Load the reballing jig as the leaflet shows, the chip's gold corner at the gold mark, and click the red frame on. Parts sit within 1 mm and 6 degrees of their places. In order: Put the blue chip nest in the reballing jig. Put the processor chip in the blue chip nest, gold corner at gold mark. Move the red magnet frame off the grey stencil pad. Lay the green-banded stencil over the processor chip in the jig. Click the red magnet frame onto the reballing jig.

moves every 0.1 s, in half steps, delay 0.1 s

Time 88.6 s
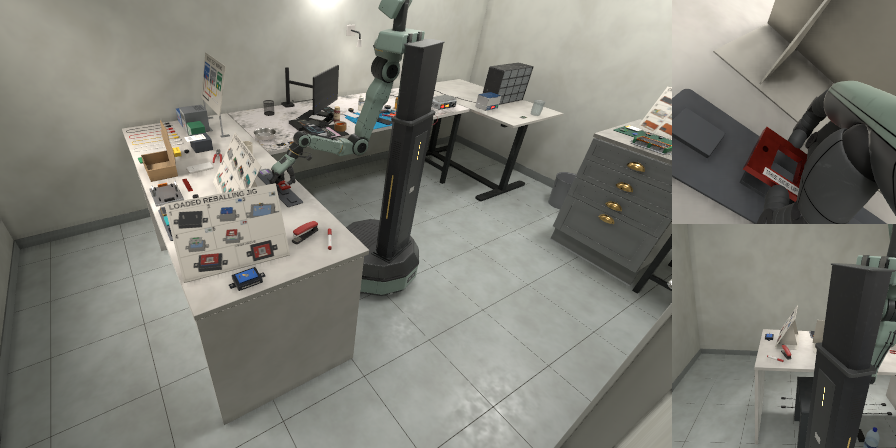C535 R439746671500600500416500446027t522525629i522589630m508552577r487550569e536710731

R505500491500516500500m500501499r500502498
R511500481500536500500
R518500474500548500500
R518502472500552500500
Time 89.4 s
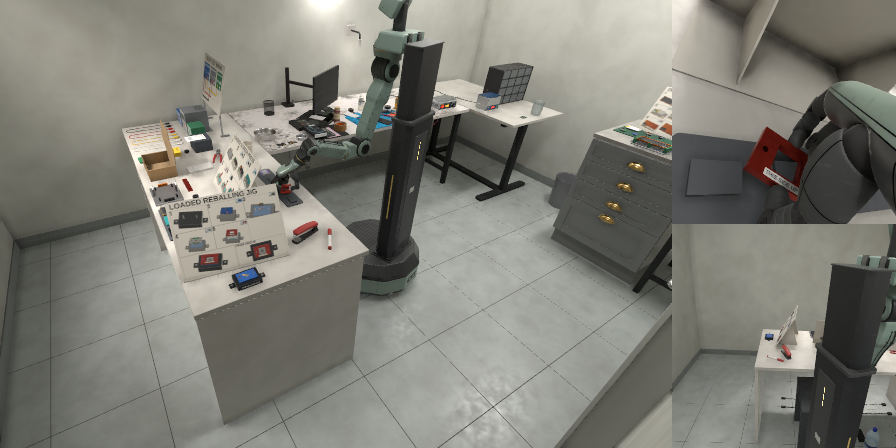C535 R445747662500600500400500505028t522525629i522589630m508554576r487552567e538708720

R521502467500566500500
R521502465502568498500
R523504465502568498500
R518510472500556498500
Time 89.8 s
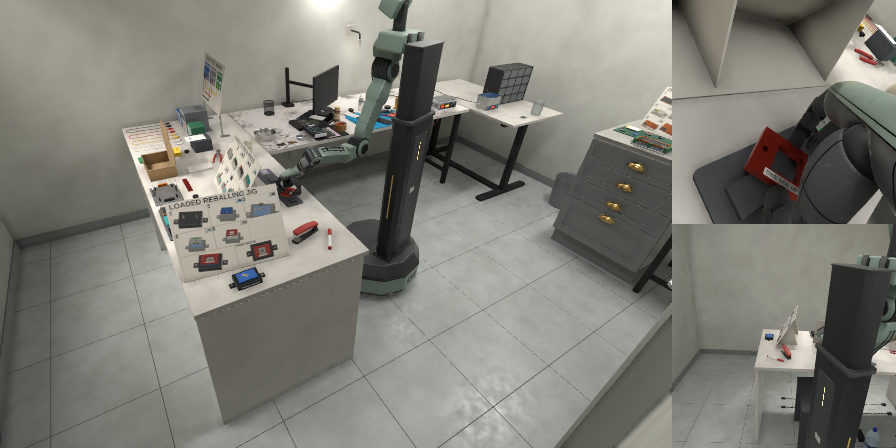C535 R450748655500600499416500554028t522525629i522589630m508554576r487552567e532701705

R513520482500536498500t499502500
R507522491500520498500
R503520496
R500514500t500501499i500498499
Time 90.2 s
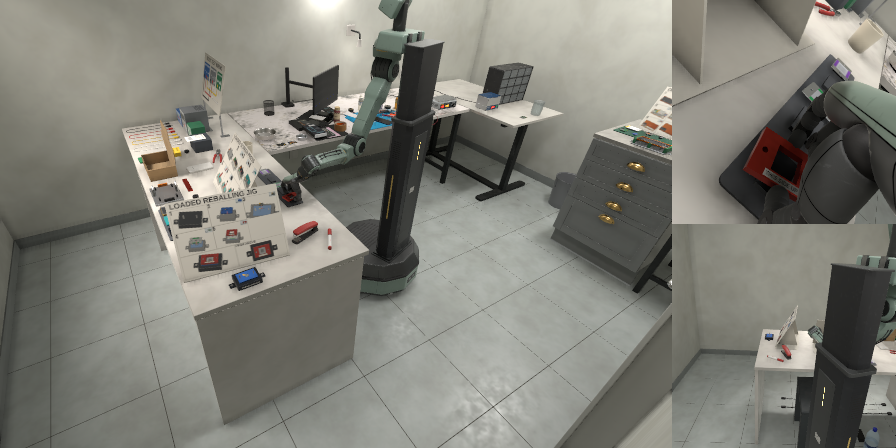C535 R452752651500600500432500574028t522524629i522589630m508554576r487552567e529697700

Rt501500499i500501500
hold
Rt500499500i500500501
Rt500498500i500500502
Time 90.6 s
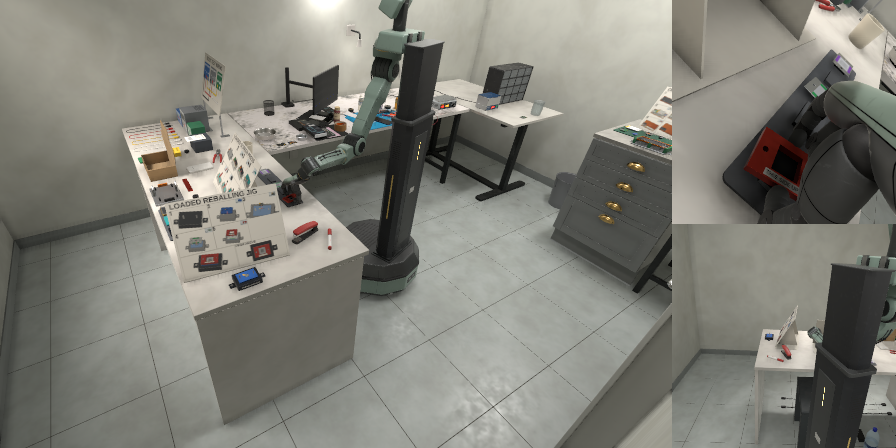C535 R452753651500600500432500573029t522524628i522591630m508554576r487552567e529697700

Rt499497502i499501503
Rt499495507i499501506
Rt500495506i499503506
Rt499494506i499502503
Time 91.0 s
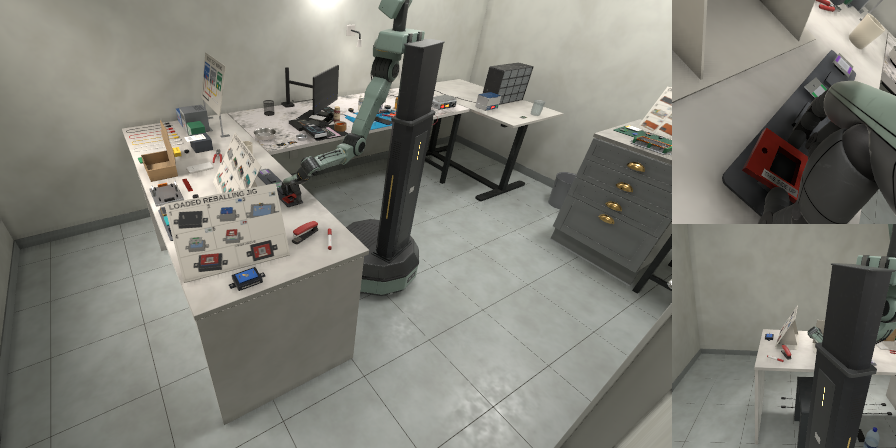C535 R452753651500600499432500573031t521523631i521592636m508554576r487552567e529697700

Rt497496504i500501500m500499503r500499503
Rt497499502
Rt498501500
Ri500501500
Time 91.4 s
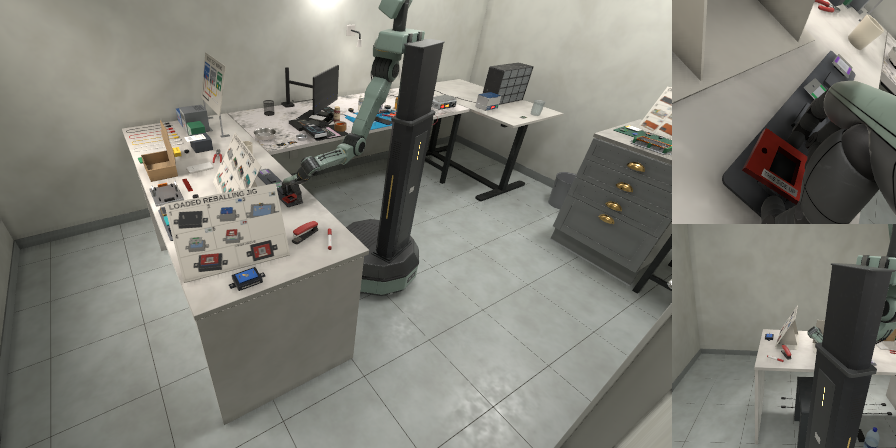C535 R452753651500600500432500573036t519518636i521594637m508553579r487551570e529697700

Rt501500500
hold
R502492500t502500500
R502474500t502501499
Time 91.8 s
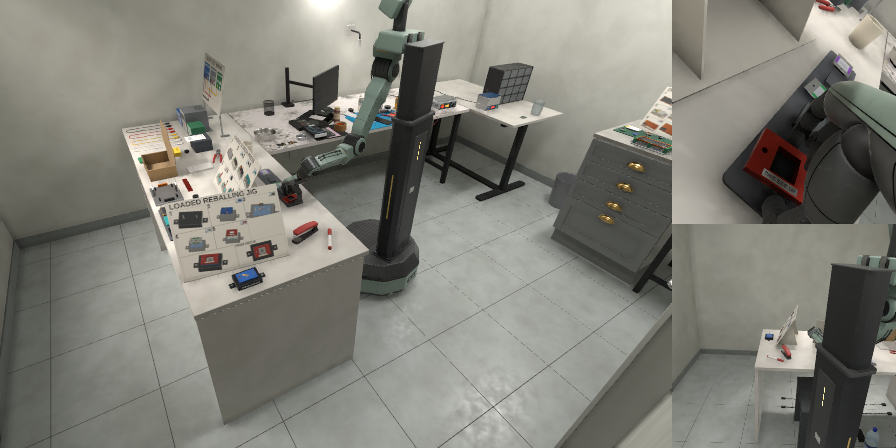C535 R452752651500600500432500573036t520518636i521594637m508553579r487551570e529697700

R495464507502484500500i500499499m500500504r500498503
R487468516502458500500t500501499m500500507r500498506
R484478526500440500500m500500507r500498507
R481488530498432500500m500500506r500499506
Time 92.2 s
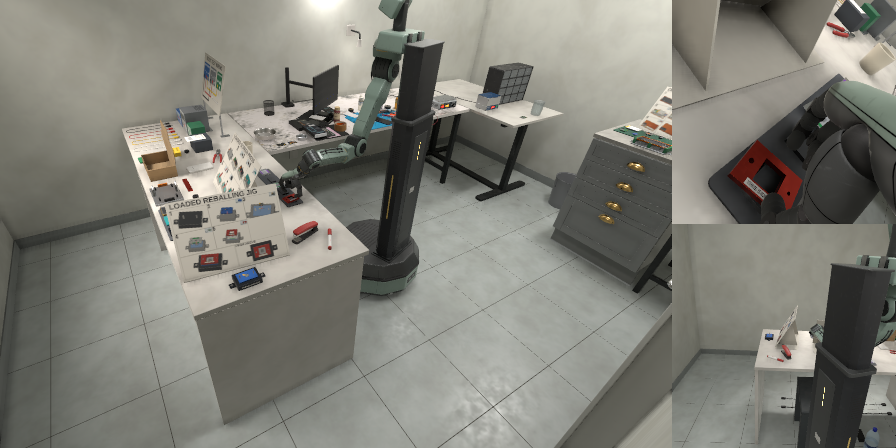C535 R450746654500600500414500552034t521519634i521593636m508552585r487549575e533702707

R480494529500430500500
R480496529500432500500r500500502
R482496528498434500500m500500501
R482496526498436502500r500500501
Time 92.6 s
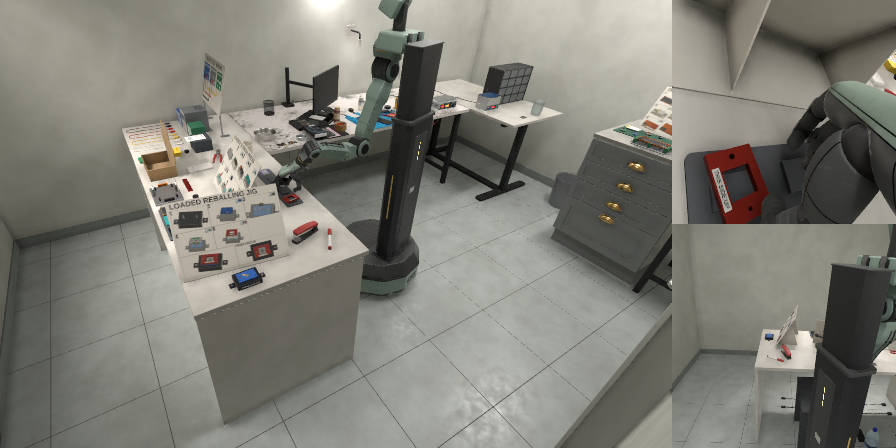C535 R446744661501600501400501501034t521519634i521593636m508552589r487549579e537708720

R482496526498440502500
R484498526498442500500
R484496526500442500500
R482496524500442500500
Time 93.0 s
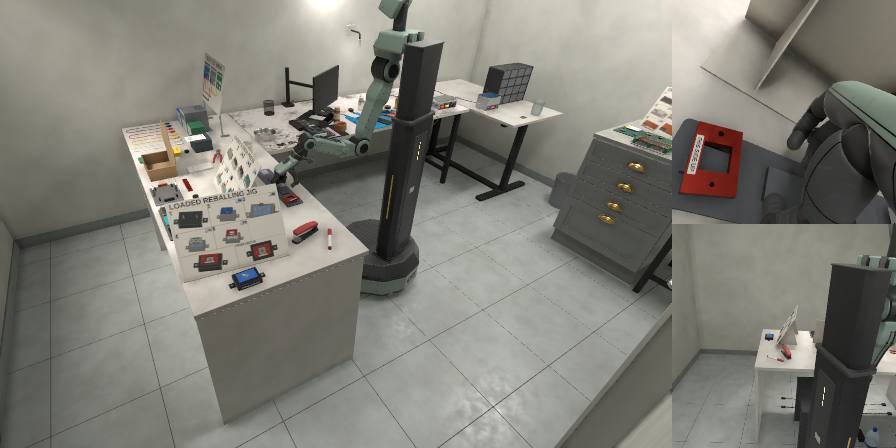C535 R442743666500600501410501456034t521519634i521593636m508552589r487548580e536709728

R482496524498442500500
R482498526498442500500
R482496526498440500500
R482496526500436498500
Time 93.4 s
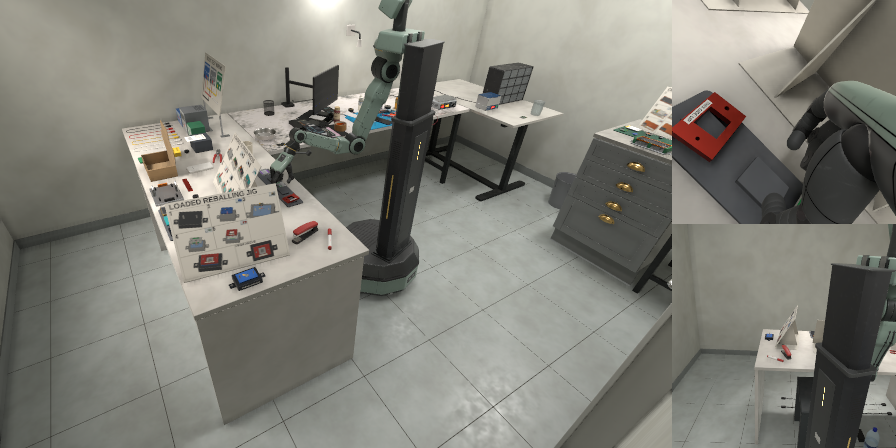C535 R438743672499600500439500420034t521519634i521593636m508552589r487548580e529707731

R482496528500434498500
R480494527500432498500
R480494529500430498500
R480494529500428498500
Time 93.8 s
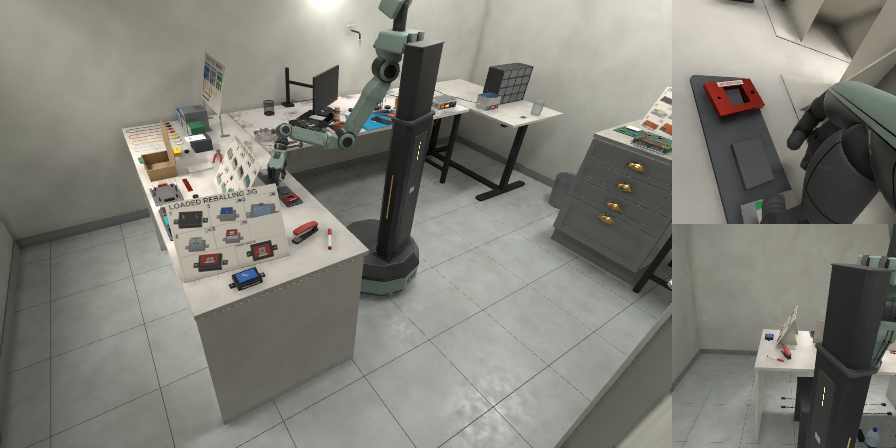C535 R434742678499600500488500401034t521519634i521593636m508552589r487548580e514700731

R480496527500432498500
R482494526500438498500
R487494522500448498500
R489496517500462498500
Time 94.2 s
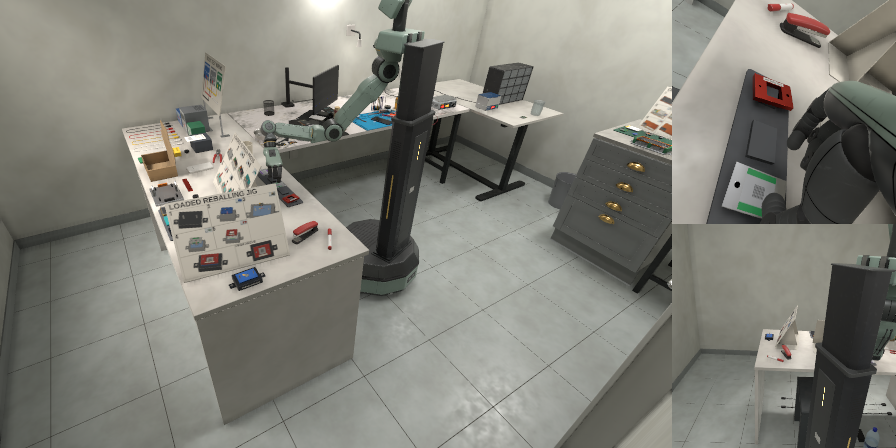C535 R429741684500600500539500408034t521519634i521593636m508552589r487548580e498688730

R493498509502478500500
R497498504502492500500
hold
R500498500500500500500
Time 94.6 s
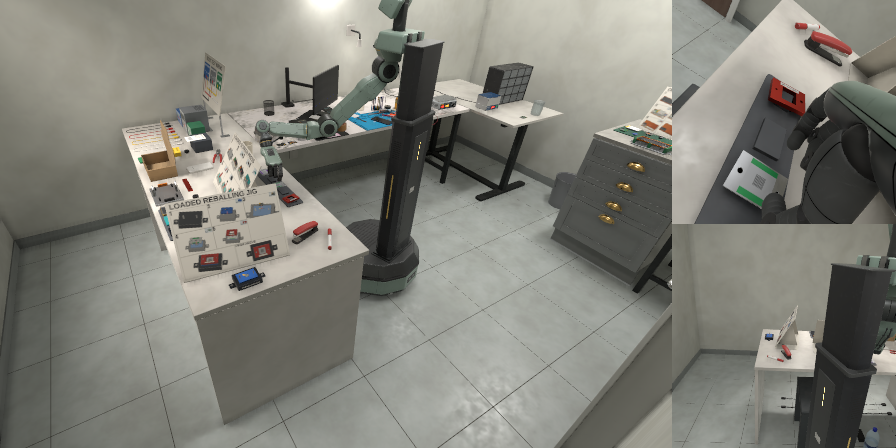C535 R429740684500600500545500411034t521519634i521593636m508552589r487548580e494684729

hold
R500500500
R500514500t500501500i500499500
R502532500t500504499i500496499m500500498r500500498
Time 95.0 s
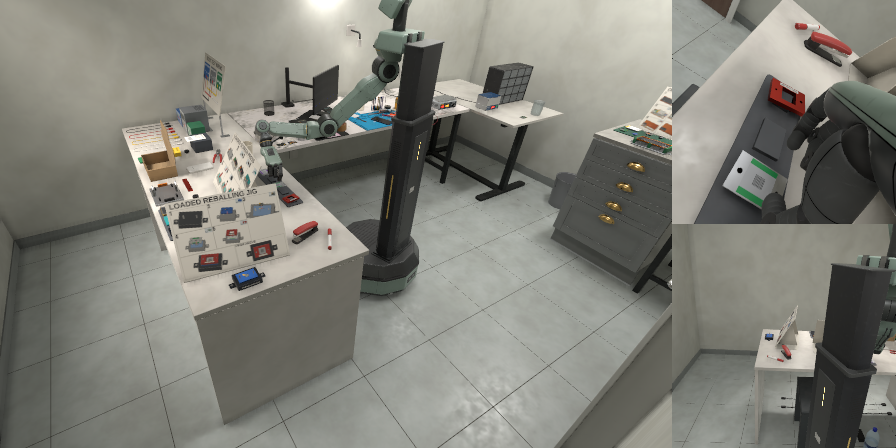C535 R429742684500600500545500411034t521520634i521593636m508552589r487548580e494684729

R502540500t500502497i500498497m500500501r500500501
R500538500t500501500i500499500m499500500r500499500
R500526500t500503500i500498500m500500498r500500498
Rt500499501i500501500m500500501r500501500
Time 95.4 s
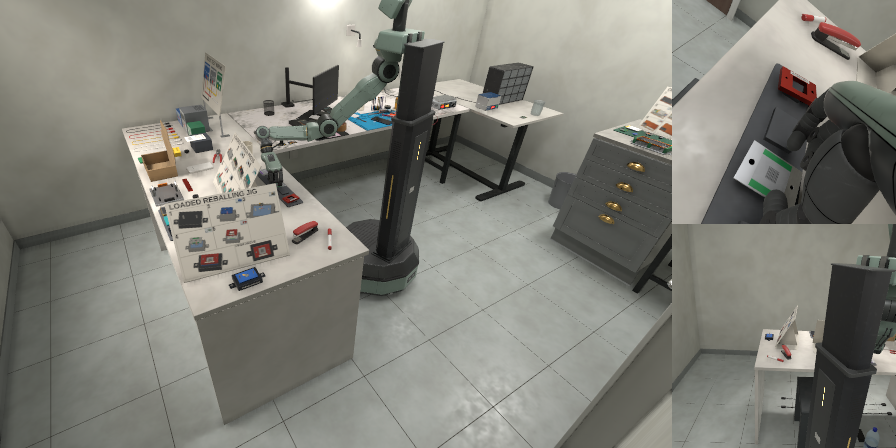C535 R429749684500600500545500411030t521522633i521590635m508552589r487548579e494684729

Rt500501499i500498498m500500499r500501499
Rt500502499i500497498m500500496r500500497
R500500500t500498499i500502500m500500499r500499500
R500506500t501498498i500502499m500500503r500499502
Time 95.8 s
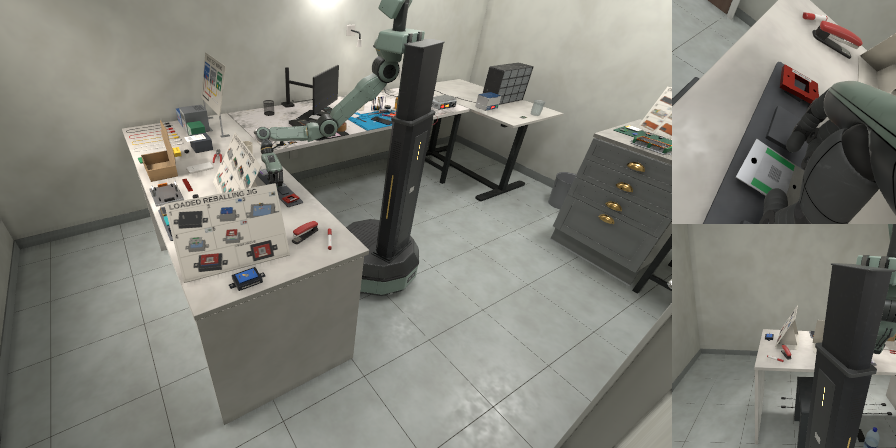C535 R429750684500600500545500411028t521524633i522588633m508552586r487548577e494684729

R500514498m500500504r500500503
R502516498
R502516500
R500510500
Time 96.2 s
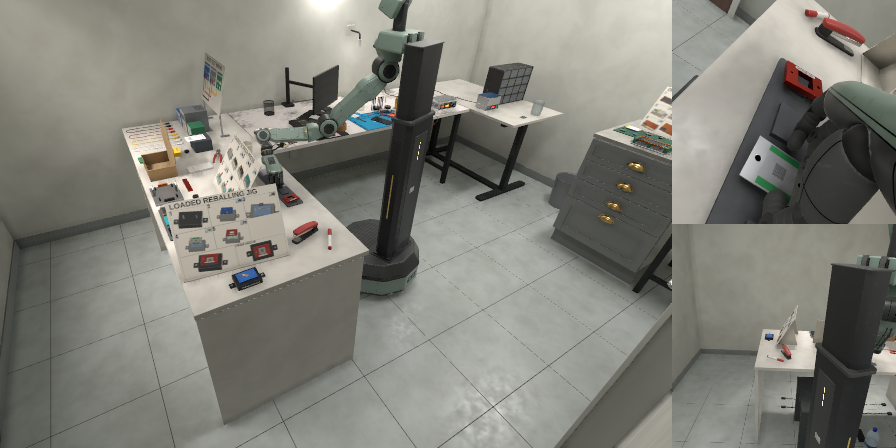C535 R429753684500600500545500411031t522521631i522590632m508552590r487548580e494684729

R500506502
Ri500501501
hold
Rt500502498i500498499
Rt500505498i500495499
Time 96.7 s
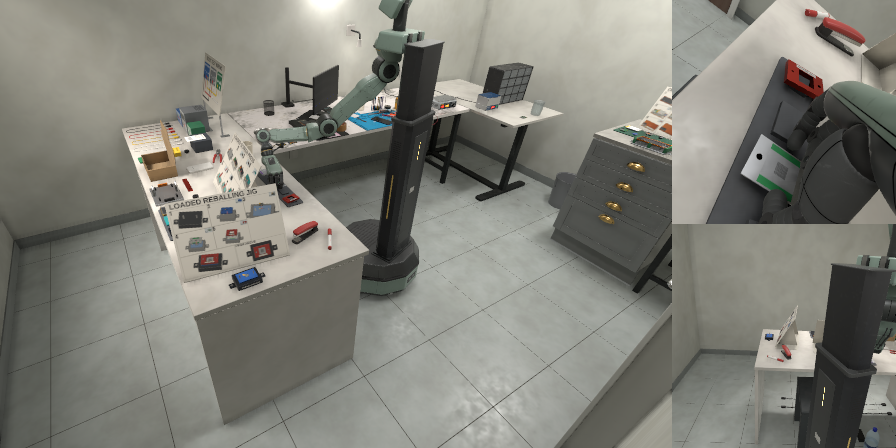C535 R429753684500600499545499411031t522521631i522590632m508552590r487548580e493683729

hold
Ri500496499
Rt500500501
Rt500502500i501496498m500500497r500500498
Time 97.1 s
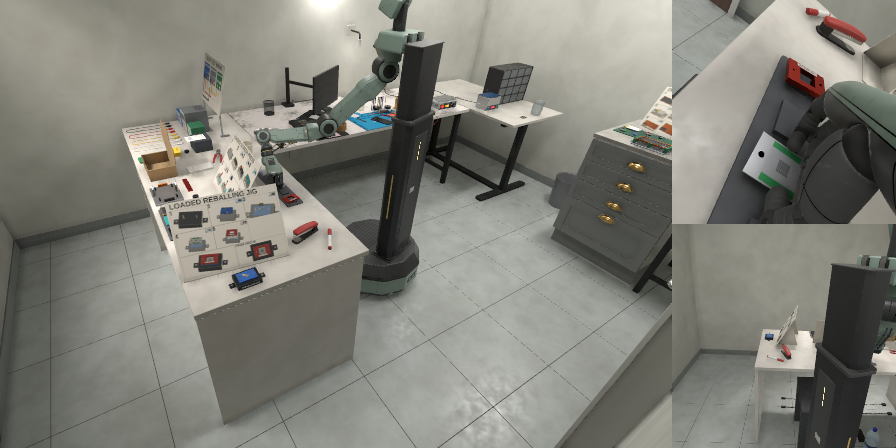C535 R429753684500600500545500411026t522525629i522587631m508552590r487548580e493684729

R500498500m500500496r500500496
R500492500t501504498i501495499
R500484500m500500497r500500497
R500472500i500496500m500500497r500501498
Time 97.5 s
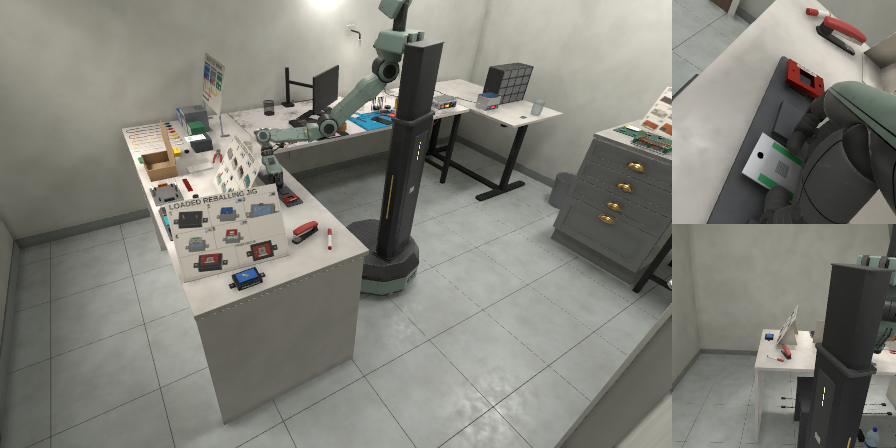C535 R429752684500600500545500411025t522525629i523585630m508552586r487548576e494684729

R500462500r500501498
R500464500
R500472500
R500484500
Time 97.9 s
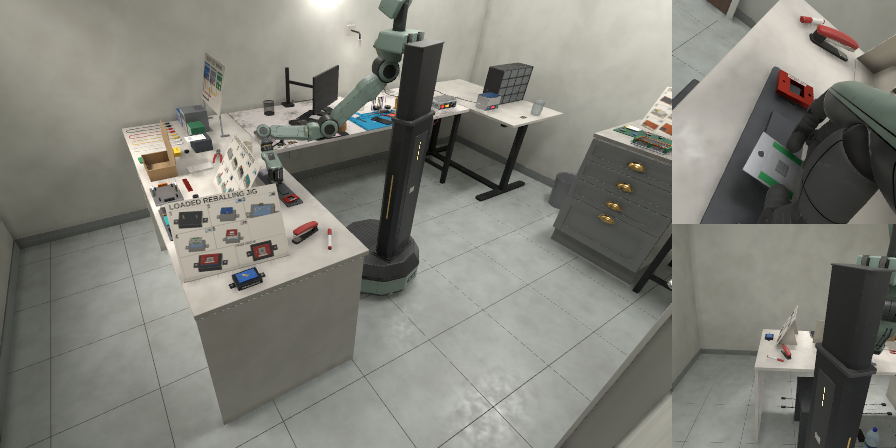C535 R429745684500600500545500411024t522526629i522586631m508552583r487549574e494685729

hold
hold
R500498502500502500500
R501490506499514504500
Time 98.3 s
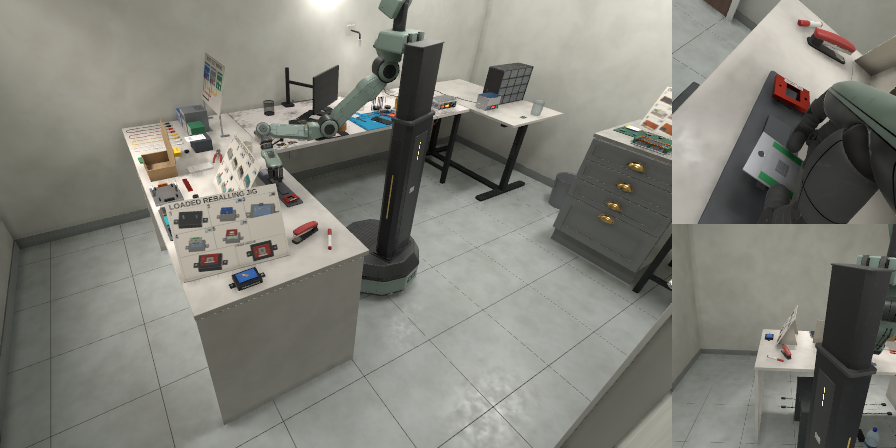C535 R429743684500600500543500410024t522526629i522586631m508552583r487549574e495685729

R506480511497528508500
R510474516497538510500
R510472518495544509500
R508470517493548509500
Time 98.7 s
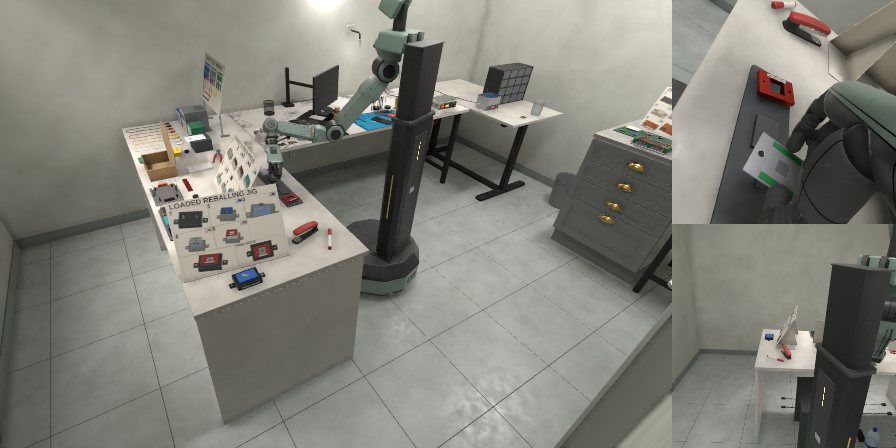C535 R430738687493600498518500402024t522526629i522586631m508552583r487549574e506696734

R507468519492552511500
R509464520490554513500
R513460522486558512500
R513458524484564512500
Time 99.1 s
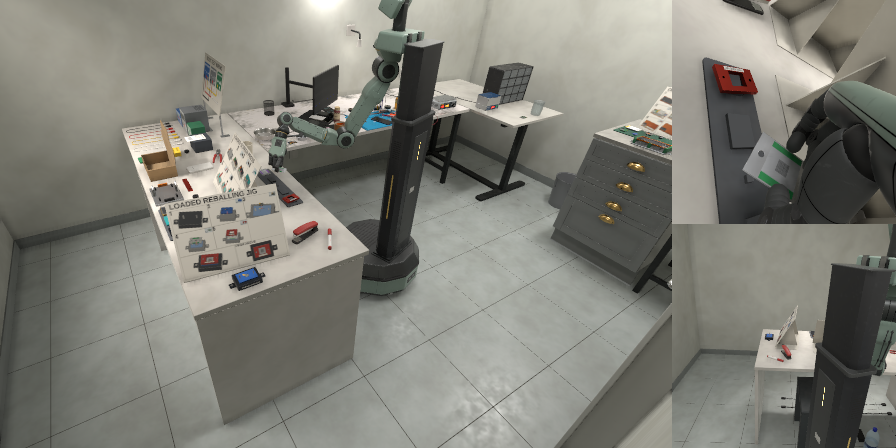C535 R432730692483598495476492403024t522526629i522586631m508552583r487549574e523706739

R510456526482566513500
R510456526480568513500
R512456526478568513500
R513456524476566513500
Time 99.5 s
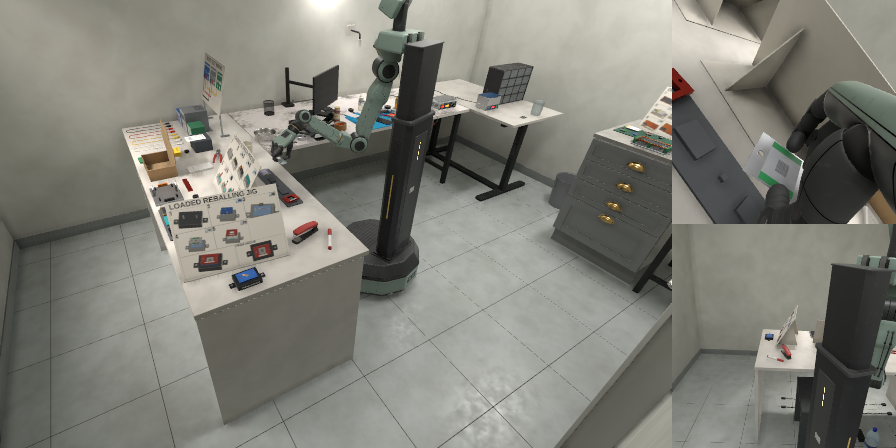C535 R434720698471595492433474430024t522526629i522586631m508552583r487549574e541712741

R511456524476562513500
R511460524474558510500
R509462522474556510500
R509464522475554508500
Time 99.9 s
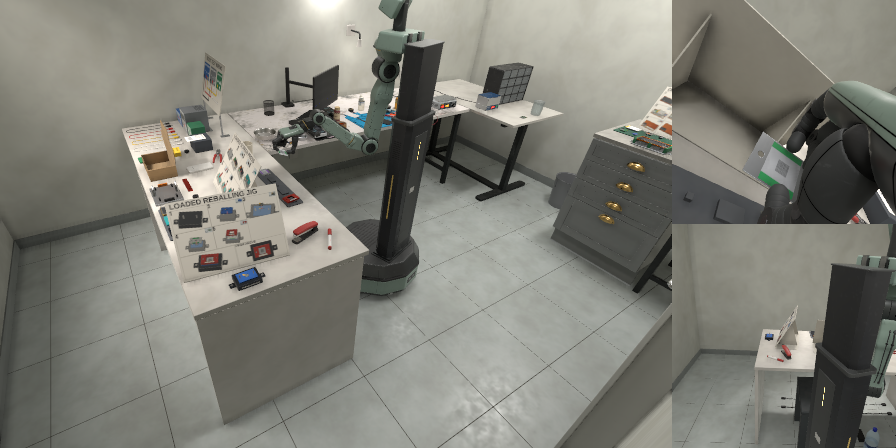C535 R436710703460591489413458473024t522526629i522586631m508552583r487549574e554715743

R509464522473552508500
R509462520470552510500
R509462520469552507500
R509460522467552507500
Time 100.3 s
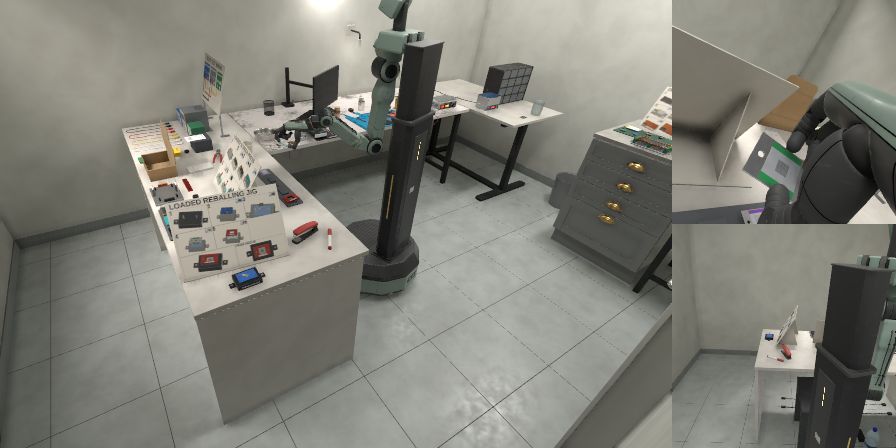C535 R437701707450586486414453519024t522526629i522586631m508552583r487549574e558715743

R509460524465554507500
R509460524463552507500
R507462521465548505500
R508470517469540504500
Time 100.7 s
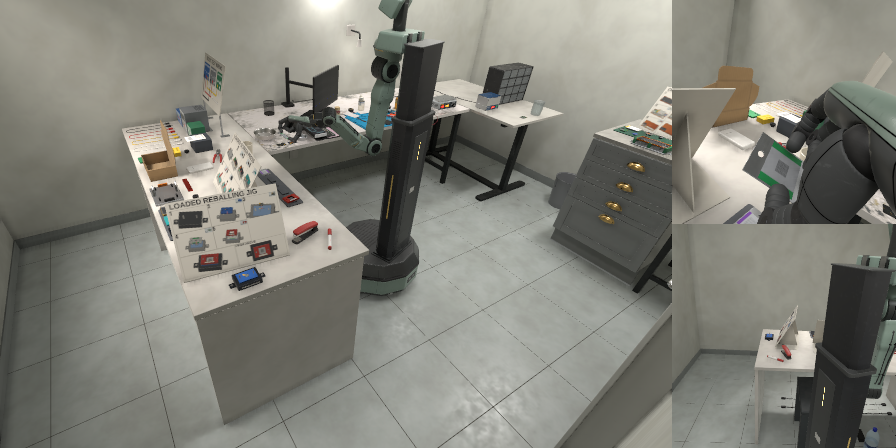C535 R439692713440578484432461562024t522526629i522586631m508552583r487549574e554715740

R506476513475532502500
R503484508484520502500
R500492502492508501500
R500498500
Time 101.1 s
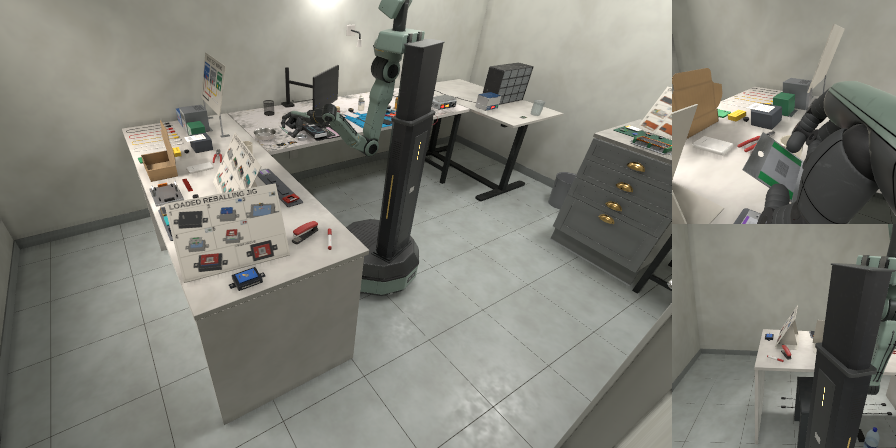C535 R440689715436575483444469577024t522526629i522586631m508552583r487549574e551714737

hold
R500500500502500498500
hold
R500500500500500500500
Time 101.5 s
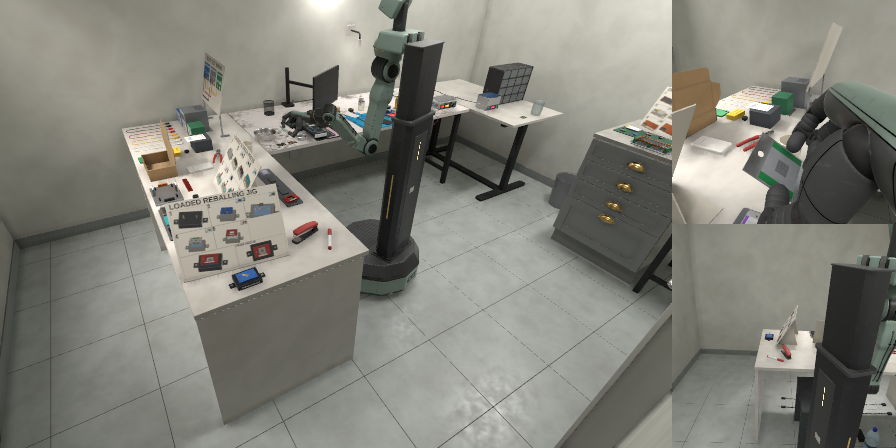C535 R440689715437576484444469577024t522526629i522586631m508552583r487549574e550714737

R500504500
R500514500e500514500
R500530500e498532500
R500542500e502542500
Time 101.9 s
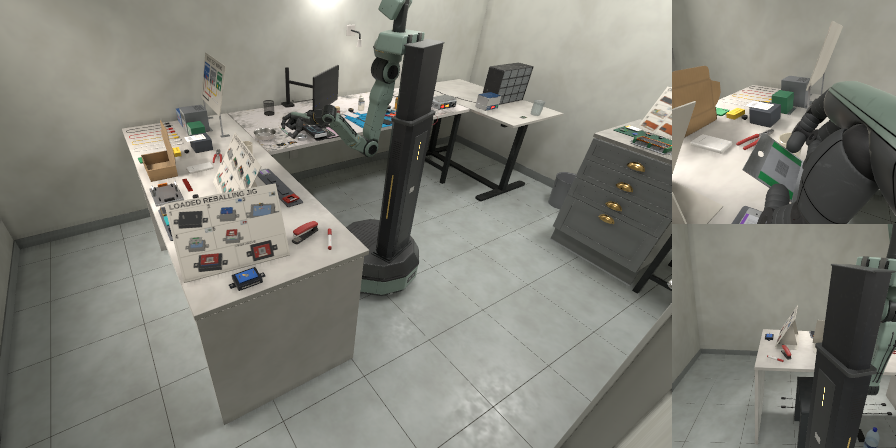C535 R440692715436576484444469577024t522526629i522586631m508552583r487549574e551717737

R500550500e508542503
R500546500e506540503
R500538500e500538500
R500538500e500538500
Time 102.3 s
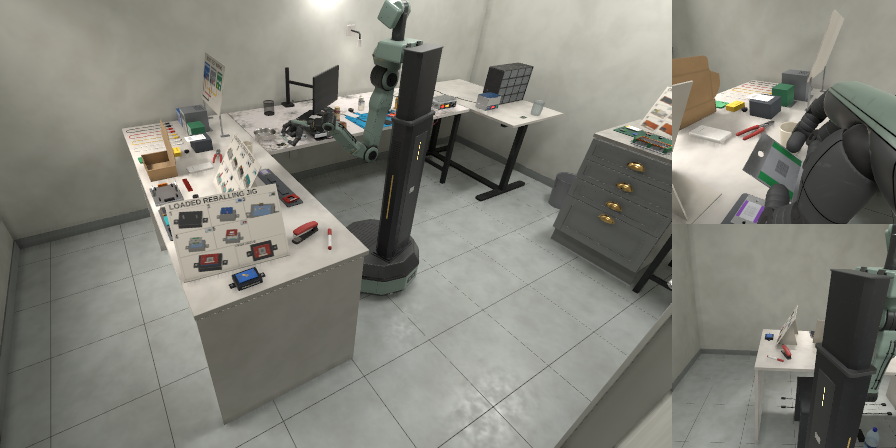C535 R440702715436575484444469577024t522526629i522586631m508552583r487549574e552726738

R500538500e500538500
R500538500t499502500i501494498e500538500
R500536500e500538500
R500532500e496538497
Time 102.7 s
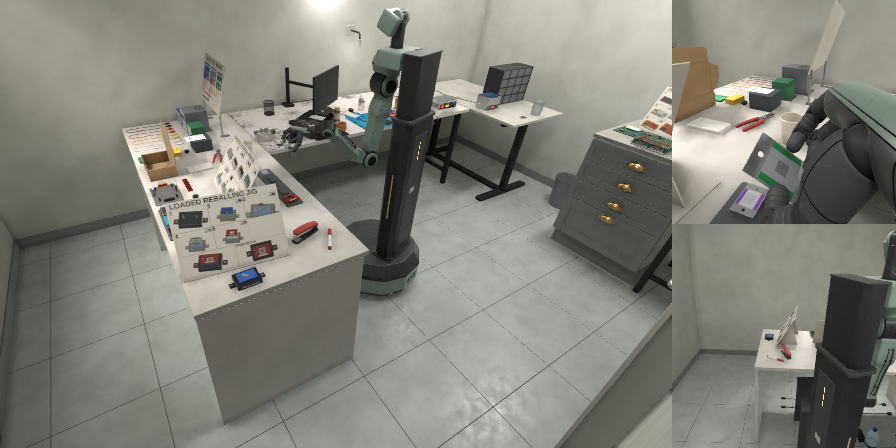C535 R440711715436575484444469577024t522525629i522586631m508552583r487549574e552735738

R500522500e491534495
hold
hold
hold
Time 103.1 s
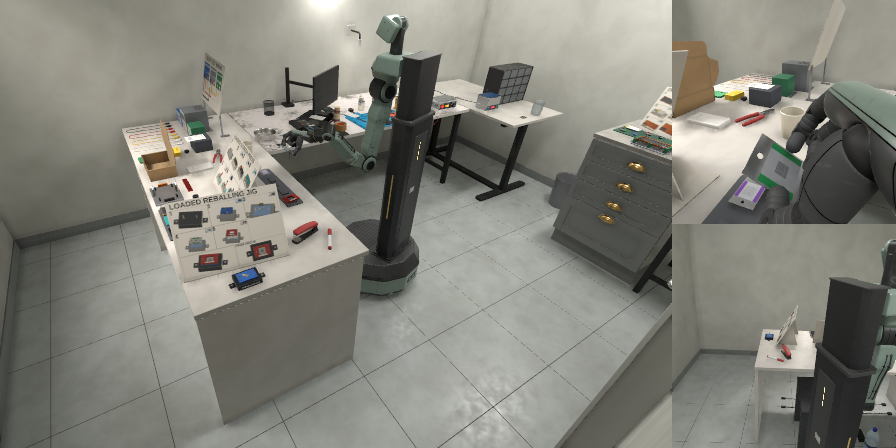C535 R440714715436575484444469577025t521525630i522585631m508552583r487549574e550739737

hold
R500500500
hold
B497500498
B493500494
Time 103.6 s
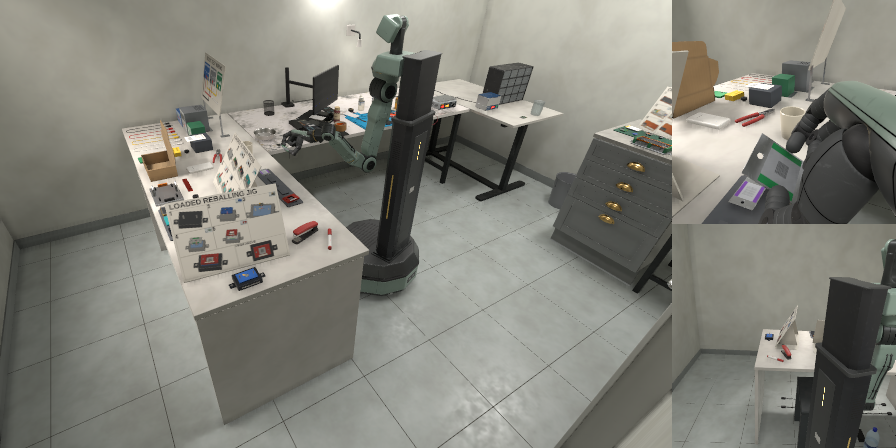C535 R440714715437576484444470577025t521525630i522585631m508552583r487549574e551739737

B489500491
B486500488
B482500485
B478500482
